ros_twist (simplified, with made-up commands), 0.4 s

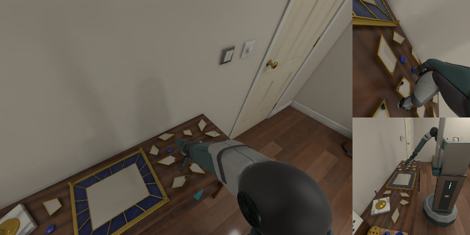R 241 555 832, 28 1 -96, -4 100 0, 50, tips 15 2 124, 15 91 125, 6 44 74. Base. Head 57 46. Camera -16 241 1514, 38 59 -72, 84 -54 0

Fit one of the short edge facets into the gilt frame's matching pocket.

twist: {linear: {x: 0.001, y: 0.000, z: -0.029}, angular: {x: 0.00, y: 0.00, z: 0.00}}
gripper: {position: 0.050}
thumb: {thumb_x: 0.000, thumb_y: 0.000, thumb_z: 0.000}
index: {index_x: 0.000, index_y: 0.000, index_z: 0.000}
middle: {middle_x: 0.000, middle_y: 0.000, middle_z: 0.000}
cmd_vel: {linear: {x: 0.000, y: 0.000}, angular: {z: 0.000}}
head: {pan: 0.00, tilt: 0.00}
